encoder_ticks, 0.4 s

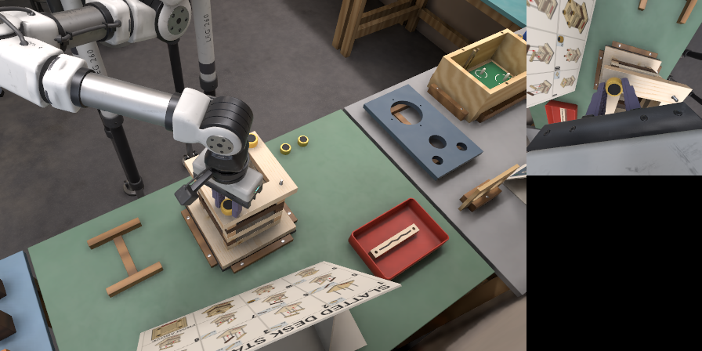R joints 70 109 -87 116 -72 84 109, 663 -74 207, 0 0 -100, -89 -45 0, 27. Torso joints 660. Base. Camera 980 -242 841, -45 34 -83, 53 84 6
2844,3283,1054,3373,1227,3006,3291,27,660,0,0,2048

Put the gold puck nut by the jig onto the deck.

2845,3291,1045,3374,1233,2990,3773,0,661,0,0,2048
